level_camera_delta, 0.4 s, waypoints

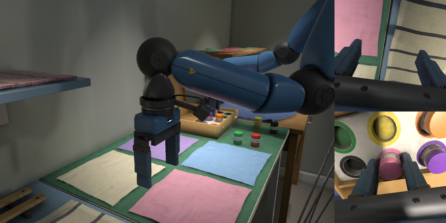R 232 360 1248, 0 100 0, -52 0 -86, 44. L -18 260 481, 0 100 0, -52 0 -85, 94. Base. Camera 426, 0 27 96, 100 1 0

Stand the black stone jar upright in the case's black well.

R505475497 L500500500 B500500500
